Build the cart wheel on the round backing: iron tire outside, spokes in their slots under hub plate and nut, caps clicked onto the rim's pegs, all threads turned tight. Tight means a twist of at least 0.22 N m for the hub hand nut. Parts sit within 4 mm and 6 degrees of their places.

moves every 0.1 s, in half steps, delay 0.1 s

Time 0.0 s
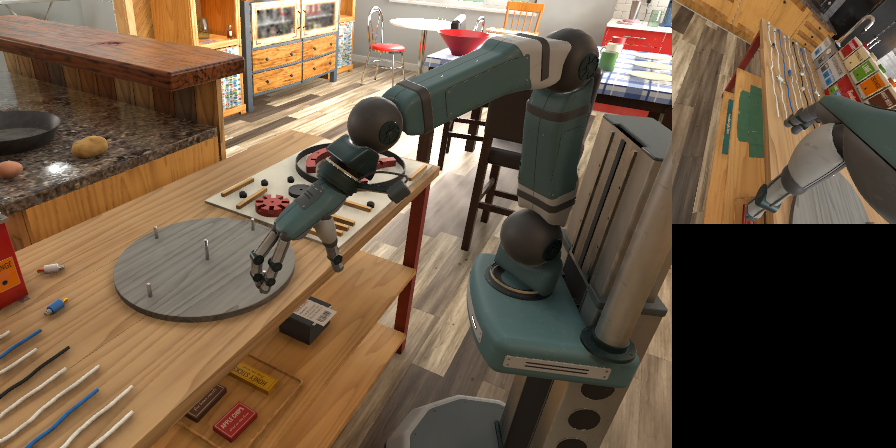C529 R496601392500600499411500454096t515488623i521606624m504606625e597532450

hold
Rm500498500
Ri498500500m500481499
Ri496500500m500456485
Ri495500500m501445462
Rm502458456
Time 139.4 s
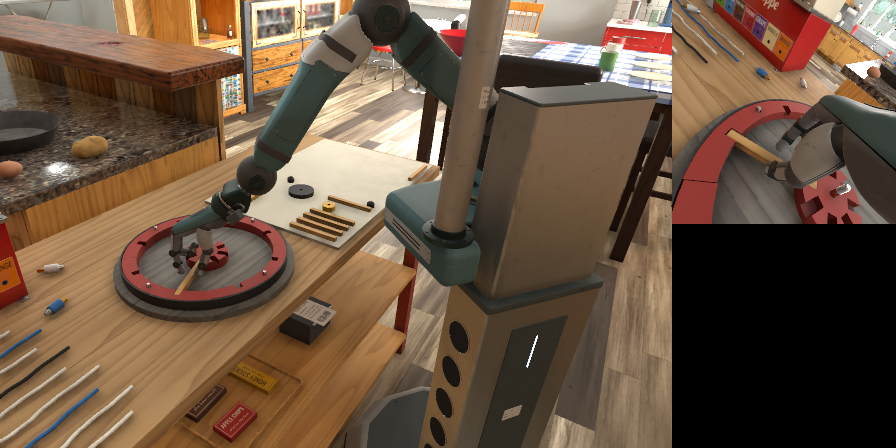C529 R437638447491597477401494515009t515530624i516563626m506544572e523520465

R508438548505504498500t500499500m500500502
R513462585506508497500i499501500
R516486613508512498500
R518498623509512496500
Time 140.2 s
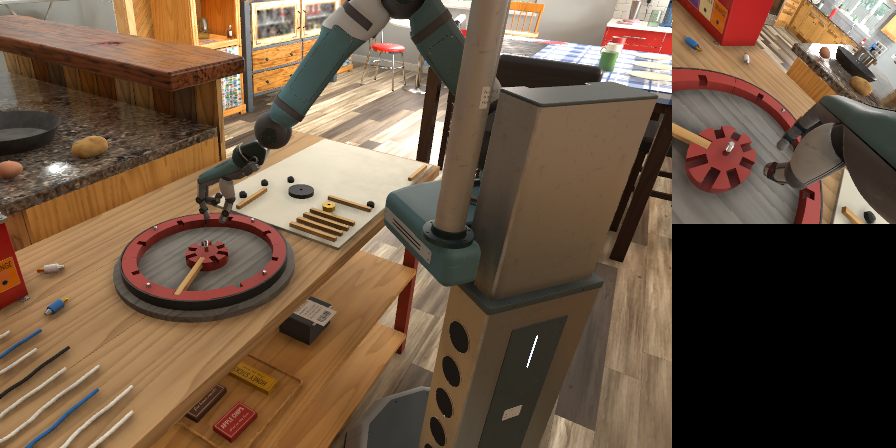C529 R443628485492599489404495528011t515528624i515565626m506544574e533511479

R519500629510514494500
R519500629507514495500
R519500629508512493500
R519500629508512493500
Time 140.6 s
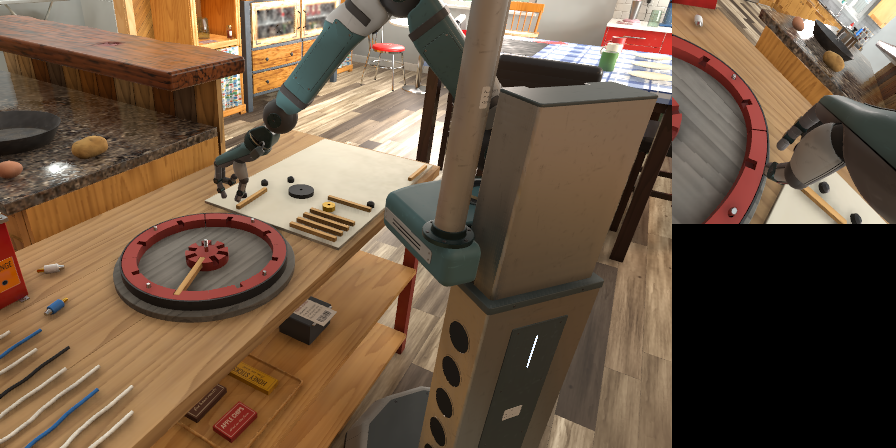C529 R447628512496600495407498537011t515528624i515565626m506544574e534511489

R518504626508512493500
R518510621507510495500
R516524597506508497500
R511546556504504497500
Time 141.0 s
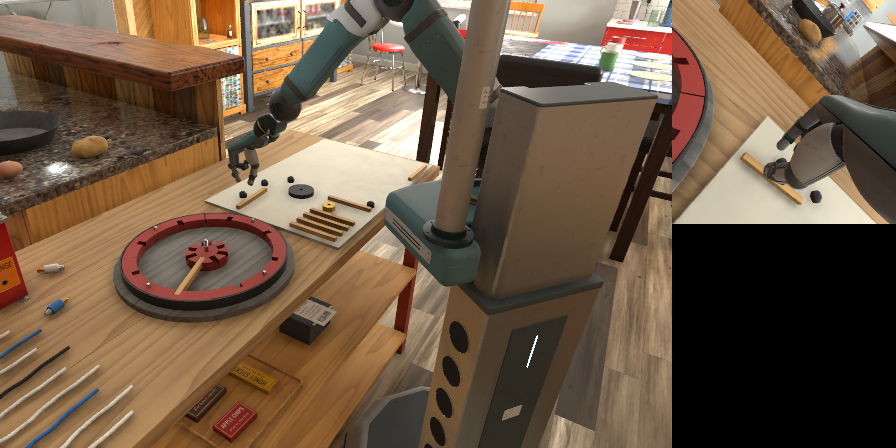C529 R451629537500600500410500544011t515528624i515565626m506544574e534514499

R505554521501502498500
R502546508
R503528504
R502512501
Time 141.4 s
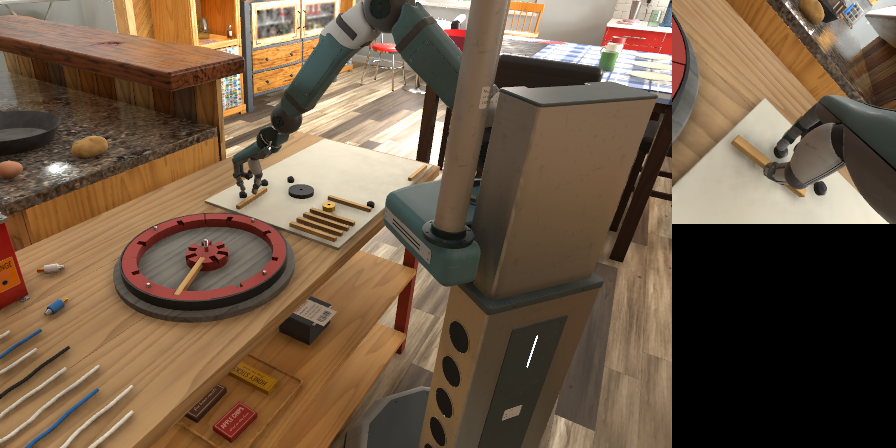C529 R451639542501600501411501545011t515528624i515565626m506544574e530520504

hold
hold
hold
R500512500
R500522500
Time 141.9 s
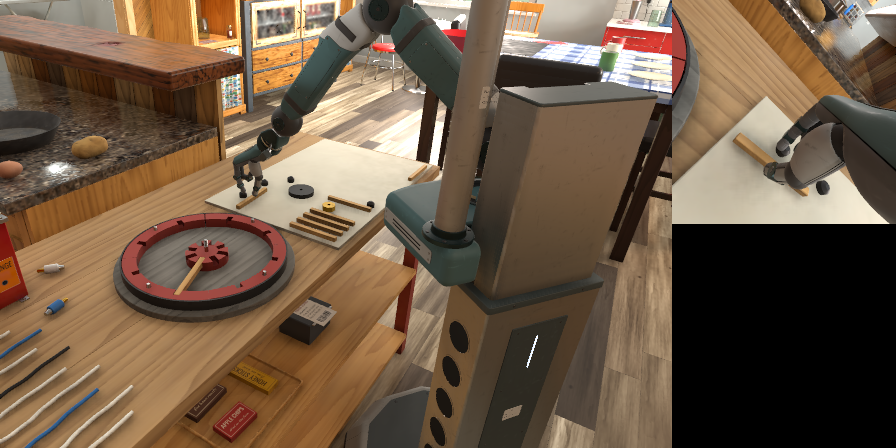C529 R451640542501600501411500545011t515528624i515565626m506544574e530521504

R500524500502498501500
R500518500
R503510499
hold
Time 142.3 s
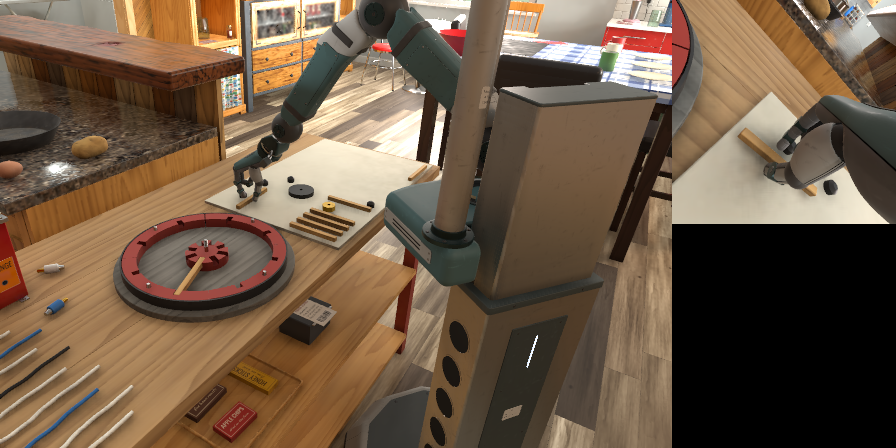C529 R451645542501600502410500544011t515528624i515565626m506544574e528523505

R500500500
Rt500505500i501494500
hold
Rt500505500i501493500
Rt500505500i501494500
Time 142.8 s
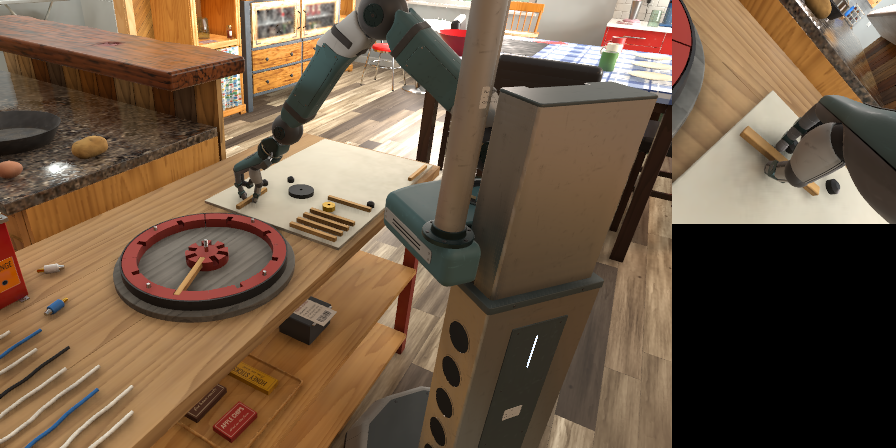C529 R451645541501600502410500544006t515532624i516561626m506544574e527524505

Rt500504500i501494500
Rt500501499i500497499
Rt500506498i500492497m500500499
Rt501513496i502487495m500500497
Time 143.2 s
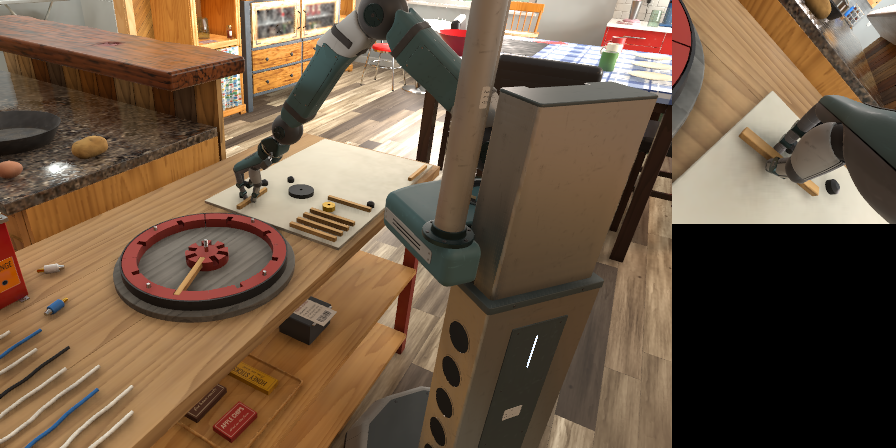C529 R451645541501600502410500544002t515534625i516558626m506544574e528524505

Rt502516495i503485494
Rm500500497
Rt501516495i502484494m500500497
Rm500500497
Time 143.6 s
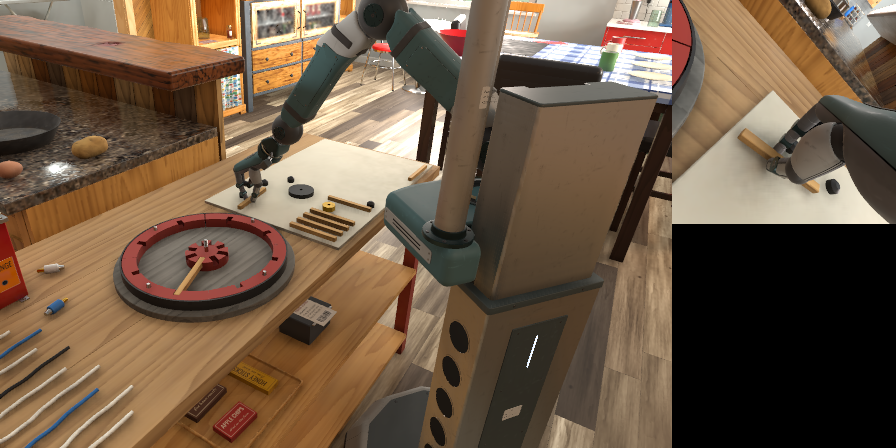C529 R452645541501600502410500544000t515535624i517556626m506544571e527524505

Rt502516494m500500497
R500496500
R500480500m500500497
R501458498
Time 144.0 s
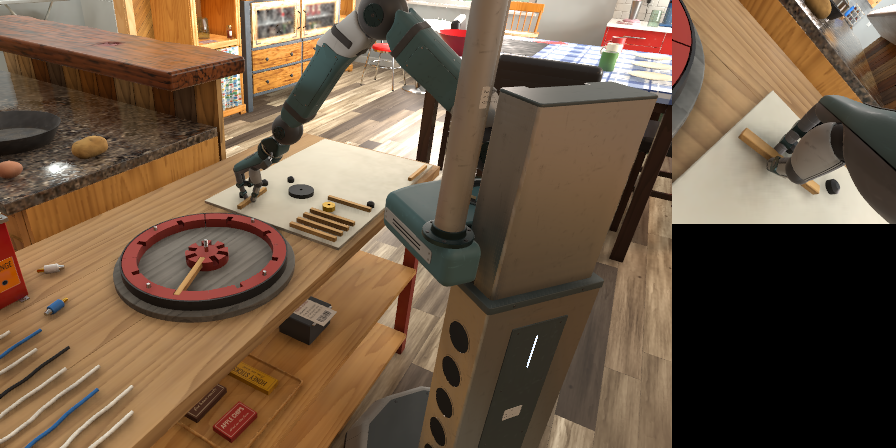C529 R451645541501600502410500544000t515535624i516556626m506544568e528524505

R499434488500498500500
R497422469500494500500m500500497
R489444428500488500500
R483478388499482502500
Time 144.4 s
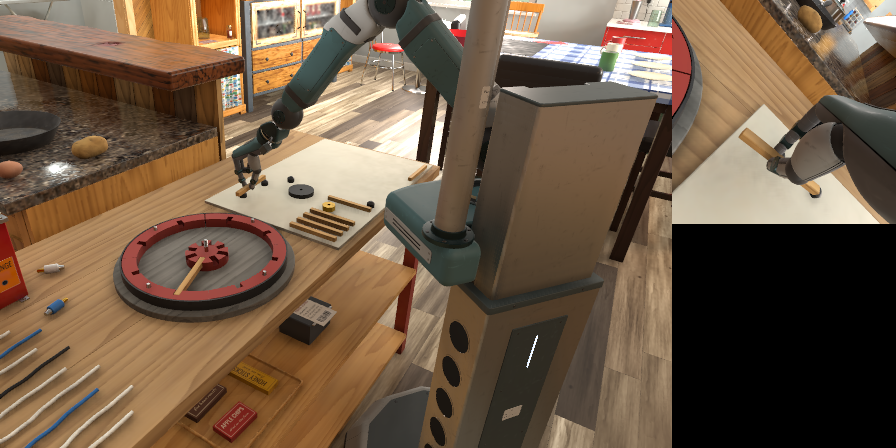C529 R451633539500600502410499543000t515535624i516556626m506544565e533516501

R477500370499478502500
R477504365496478503500m500501499
R478504363496478503500
R479504366498478504500
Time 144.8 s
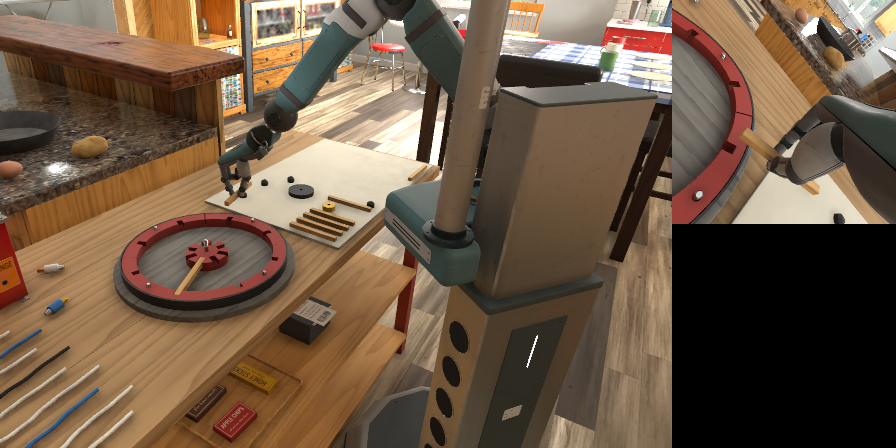C529 R447630514499600501404498529000t515535624i516556626m506544563e533513491

R481508383498480504500
R485512410499484502500
R490520447
R495526475
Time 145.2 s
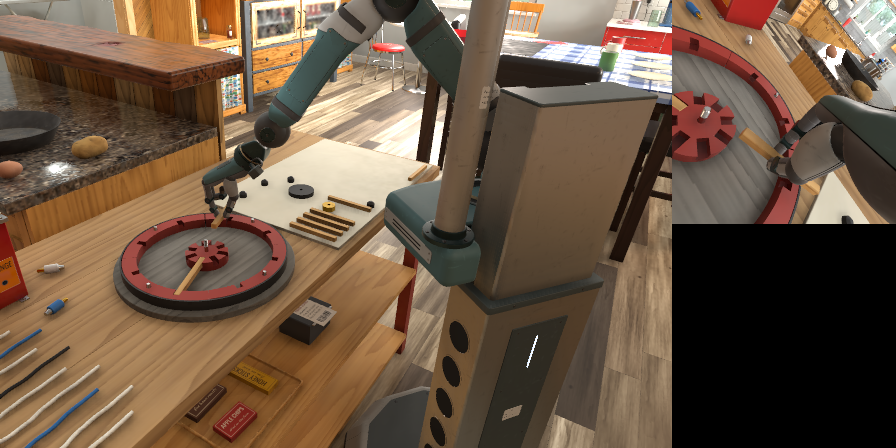C529 R443632491497600500401497515000t515535624i516556626m506545563e531513482

R500522491500500500500
R502512496500500500500
R501504498
hold
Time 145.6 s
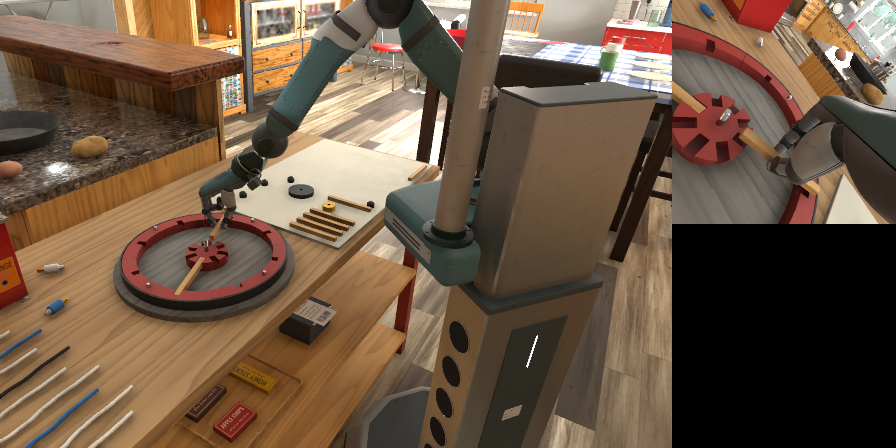C529 R443636488497600499401497514000t515535624i516556626m506545563e528515481

hold
hold
R500500500498504504500
R500500500494506506500
R502500501495506504500
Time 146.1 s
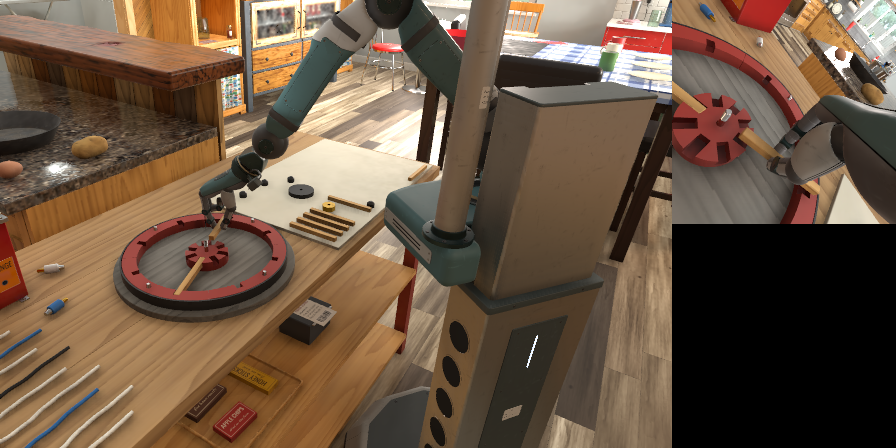C529 R443636488496600499401496515000t515535624i516556626m506545563e528515481

hold
hold
hold
R502502501499500502500
hold
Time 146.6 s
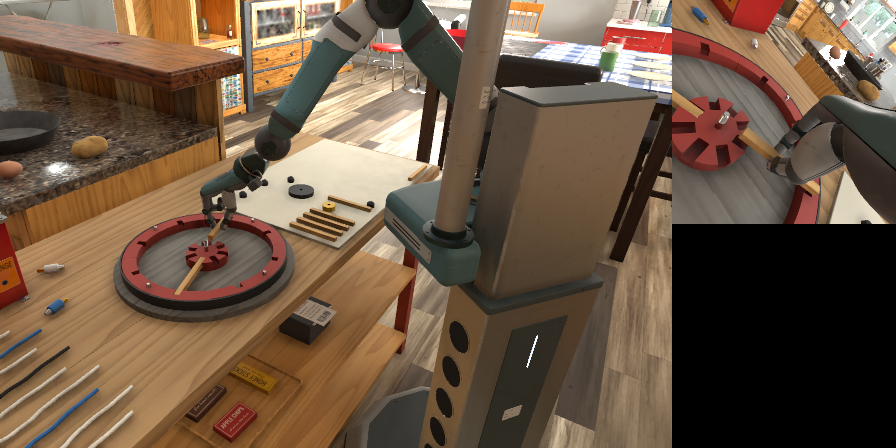C529 R443636488494600497402494517000t515535624i516556626m506545563e528515481

R502508501
R500514500
R500512500
R500506500
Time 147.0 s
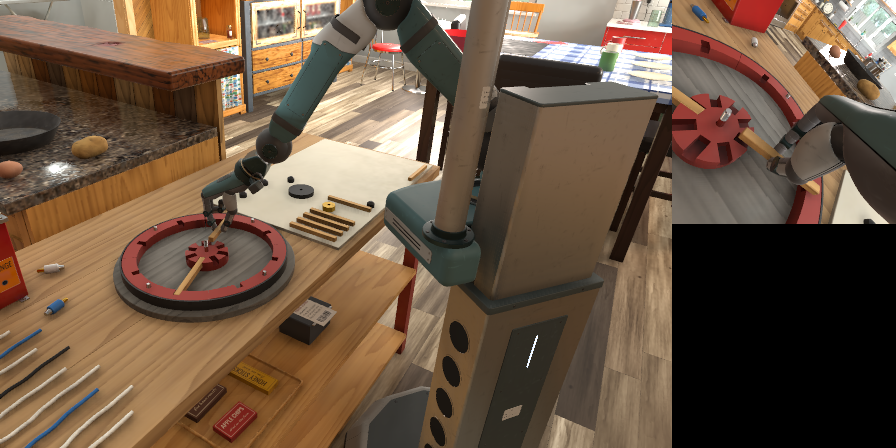C529 R443638488493600497402494518000t515535624i516556626m506545563e527516482

hold
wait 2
R502500501500500500500
hold
R502504501
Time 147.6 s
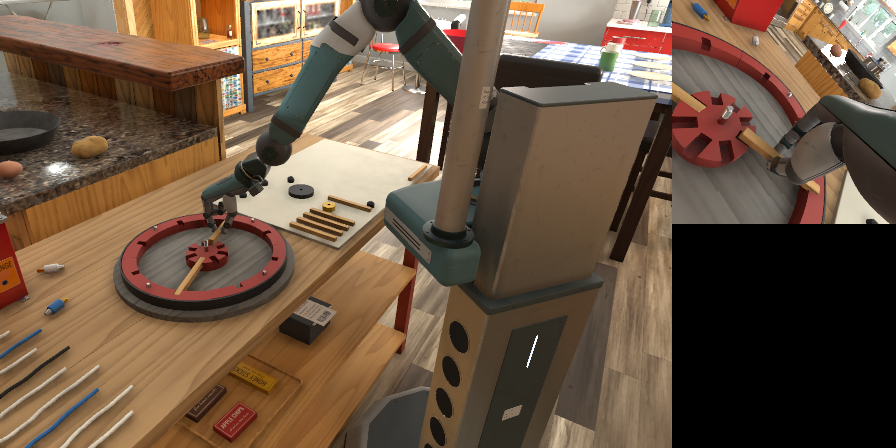C529 R443639488493600497402494518000t515535624i516556626m506545563e527517482

R500506500
R500512500
R500514500
hold
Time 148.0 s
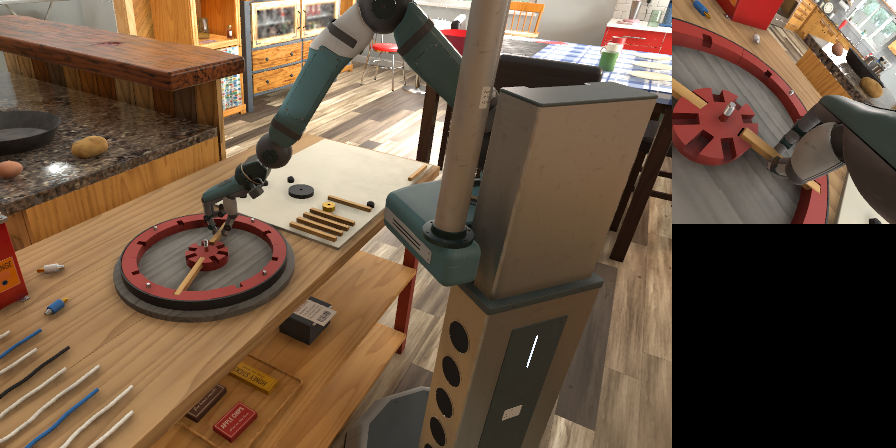C529 R443641488493600497402494518000t515535624i516556626m506545563e526518482

R500502500
hold
hold
Rt501508498i501491497
Rt500499500i500499500
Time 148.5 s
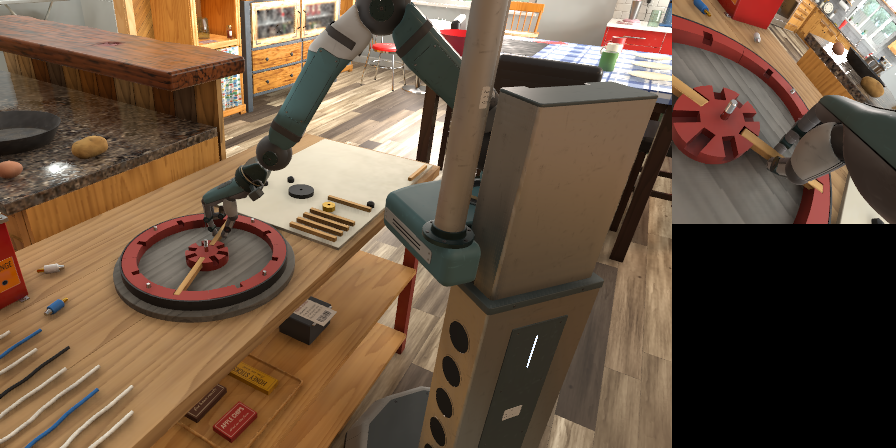C529 R443641488493600497402494518000t515535624i516556626m506545563e525518482

Rt500498500i500502500
Rt500496500i499504500
Rt500495500i499507499m500500502
Rt500495500i499507499m500498506
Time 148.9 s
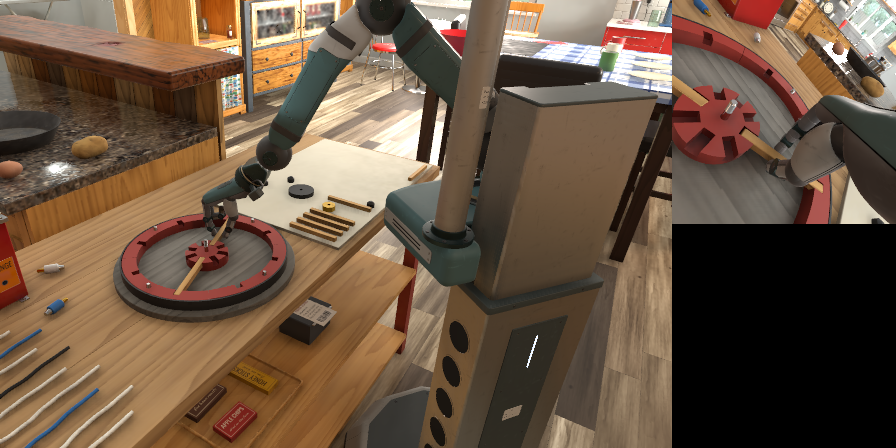C529 R443642488493600497402494518007t515531624i515560626m506545563e525518482

Rt500499500i499504500m500499504
Ri500501500m500499507
R500490500m500500505
R500470500m500500505
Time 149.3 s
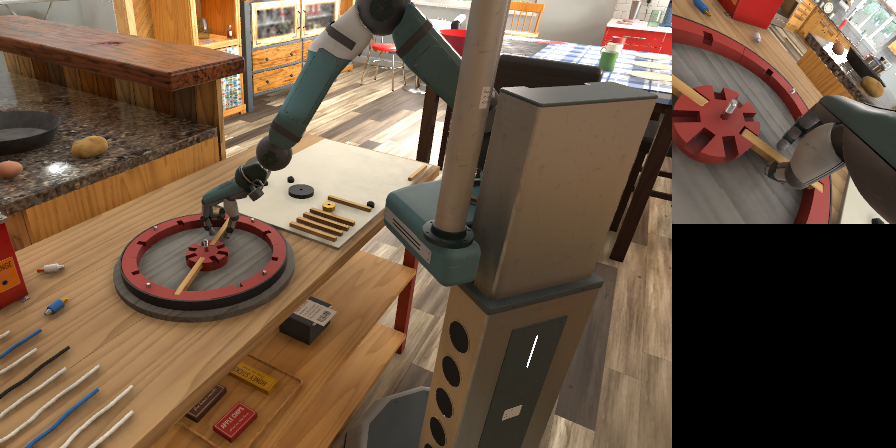C529 R443641488493600497402494518009t515530624i515565625m506543570e525518482

R506448506t500498500i500501500
R516428516500502500500m500500502
R539432537500508500500
R570460565501516498500
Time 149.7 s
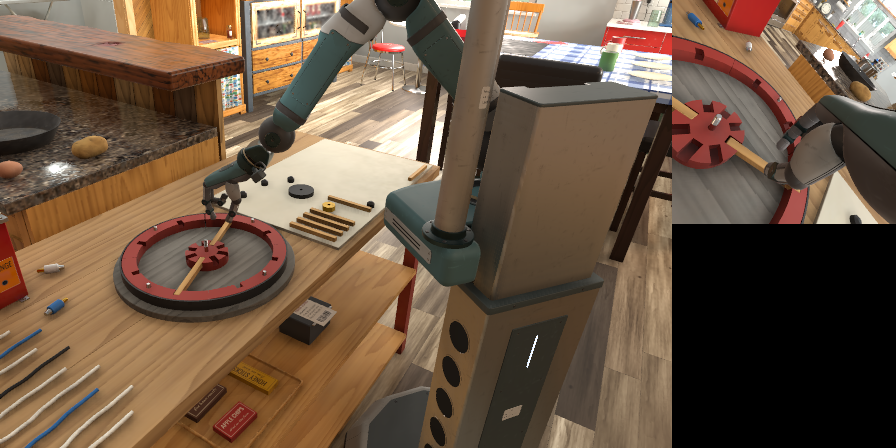C529 R445630490493600497402493519011t515528624i515565625m506543573e531512482

R591484583501520498500
R598494592501522498500
R598496592501524498500
R598496592499526497500
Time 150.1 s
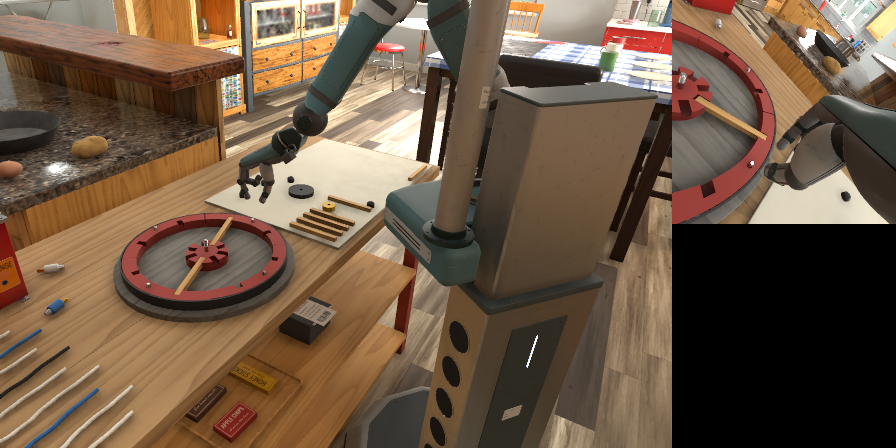C529 R464626507493600499406494533012t515528624i515566625m507543574e544504486

R601496595500528496500
R600496597500530496500
R600496597501530498500
R603496596501532498500
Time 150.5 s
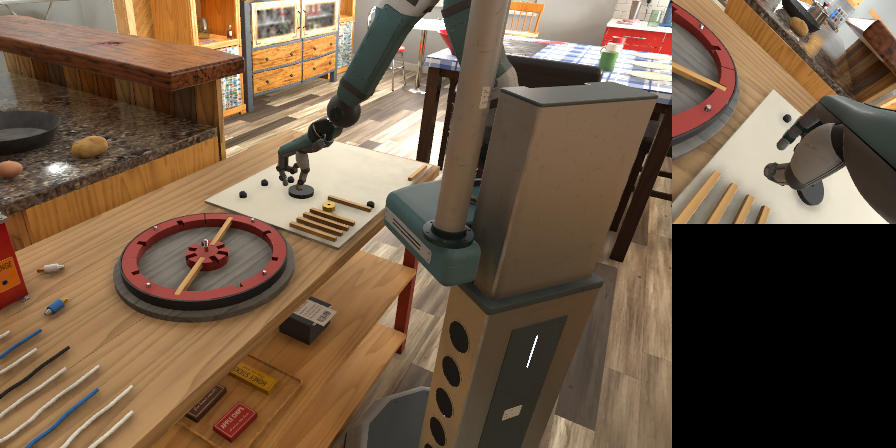C529 R484625525494600499414496552012t515528624i515566625m507543574e554500491

R604496597502532496500
R603496599500534496500
R603496599499534497500
R603496599501536498500
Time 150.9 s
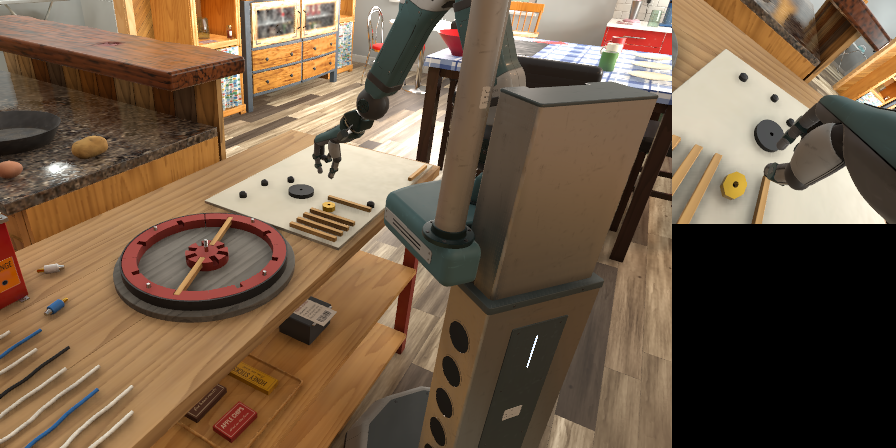C529 R505624544496600500429497570012t515528624i515566625m507543574e563498494

R604494597501536498500
R606496598499534497500
R604496597500534496500
R606496598501534498500
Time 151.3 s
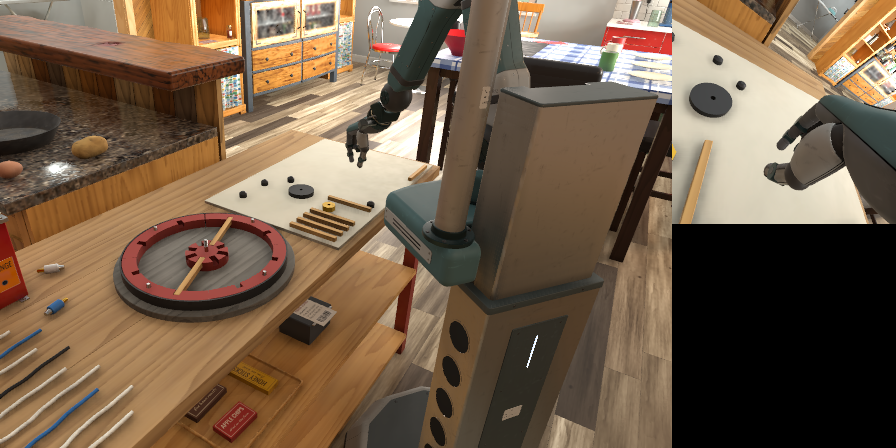C529 R525623563497600501449498586012t515528624i515566625m507543574e570497498

R607496596501532498500
R609494597499530497500
R607496596499530497500
R607496596501528498500
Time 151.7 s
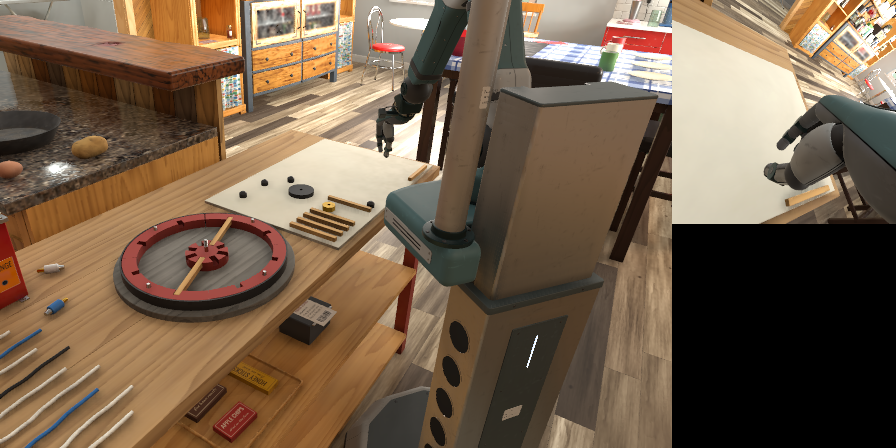C529 R545622582498600500470499595012t515528624i515566625m507543574e575498505

R606496594501526498500
R605496591499524497500
R596496584499522497500
R582496572501518498500
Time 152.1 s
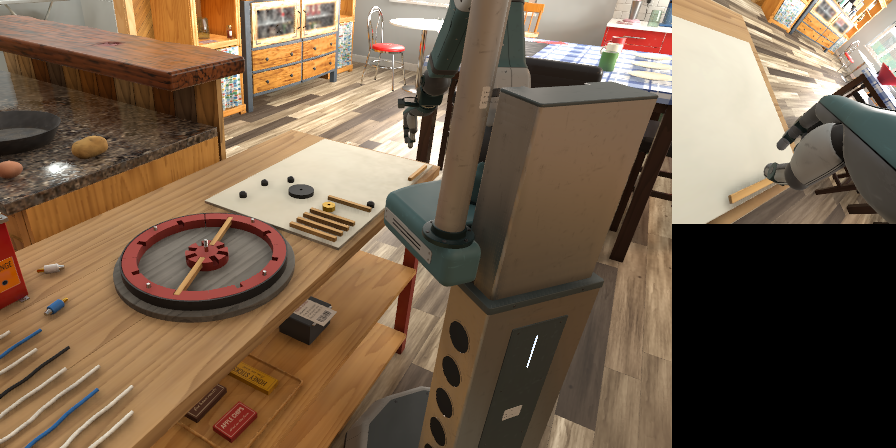C529 R566621600499600500488500599012t515528624i515566625m507543574e580502513

R557498549501512498500
R529500522
R511500506
hold
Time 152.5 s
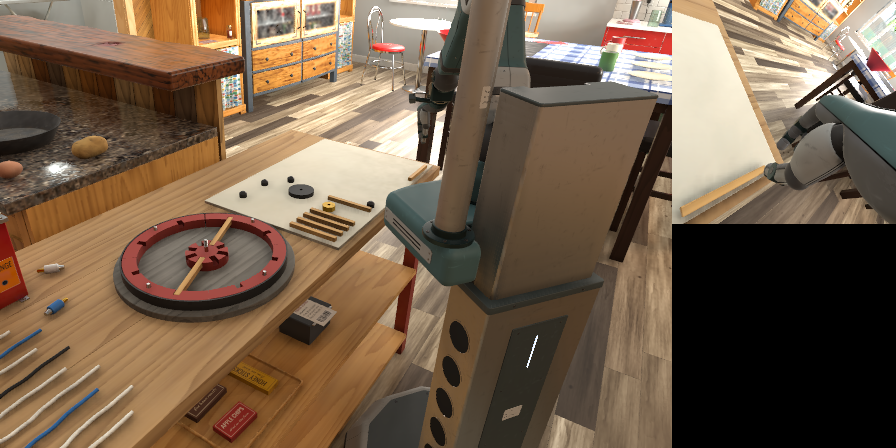C529 R575621609500600499495501600012t515528624i515566625m507543574e584505519

hold
hold
hold
B499500495
B496500486
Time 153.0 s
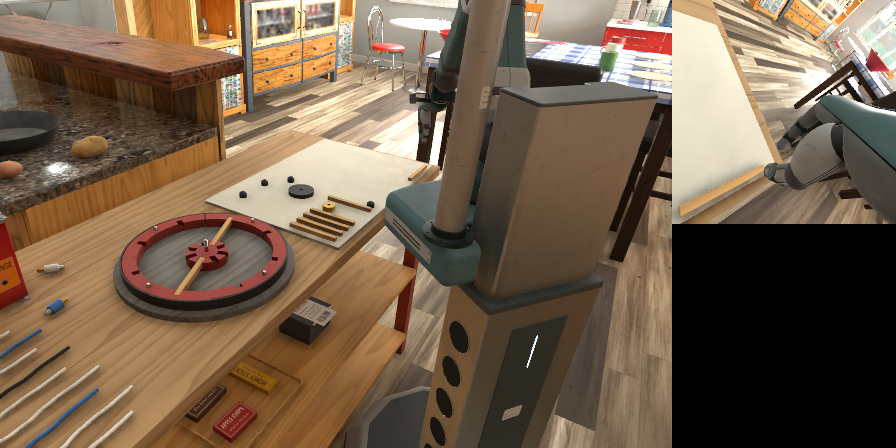C529 R575621609500600500495500600012t515528624i515566625m507543574e584505519

B493500474
B490500463
R503500499 B488501454
B486501445
